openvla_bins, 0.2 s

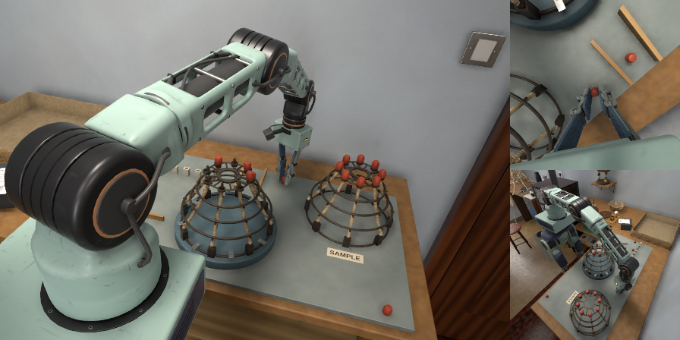R 92 19 1105, -9 82 57, -72 -45 53, 17. Base. Camera 686, 8 -82 -57

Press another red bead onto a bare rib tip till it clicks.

126 113 112 128 128 128 0 128 128 128
